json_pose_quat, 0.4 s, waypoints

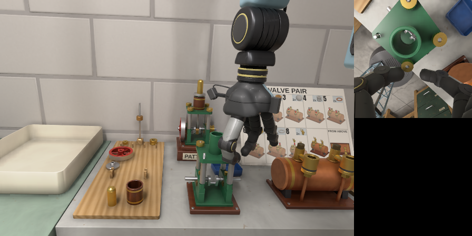R 419 305 147, 0 0 -100, 91 -42 0, 26, tips 0 -28 159, 30 125 157, 0 22 160, -30 125 157. Base. Camera -63 310 376, 91 29 -29, 32 -95 4
{"arm": {"position": [0.419, 0.305, 0.147], "rotation": [0.001, -0.843, -0.538, 0.001], "gripper": 0.026, "thumb": [0.000, -0.028, 0.159], "index": [0.030, 0.125, 0.157], "middle": [0.000, 0.022, 0.160], "ring": [-0.030, 0.125, 0.157]}, "base": [0.000, 0.000, 0.000]}

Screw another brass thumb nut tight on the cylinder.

{"arm": {"position": [0.403, 0.328, 0.147], "rotation": [0.000, -0.844, -0.536, -0.004], "gripper": 0.023, "thumb": [0.000, -0.024, 0.157], "index": [0.030, 0.124, 0.156]}}
